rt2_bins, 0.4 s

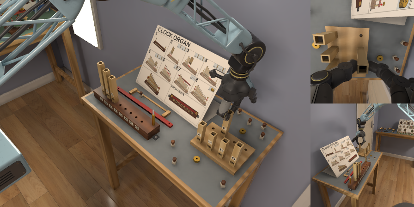R 785 -372 144, 6 0 -100, 100 -6 6, 15, tips 0 -20 174, 30 114 166, 0 18 177, -30 114 166. Camera 124 -609 796, 54 49 -68, 67 -74 0

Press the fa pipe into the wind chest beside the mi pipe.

0 128 129 184 128 128 128 255 128 128 128 128 120 133 128 128 128 128 120 133
